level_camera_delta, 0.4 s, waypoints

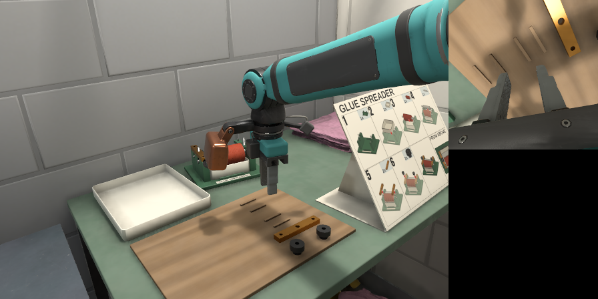R 74 354 673, -1 100 3, 24 3 -97, 34. Base. Camera 1256, -3 36 93, 100 8 0

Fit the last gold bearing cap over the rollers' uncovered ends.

R540525438497464498500 B500500500
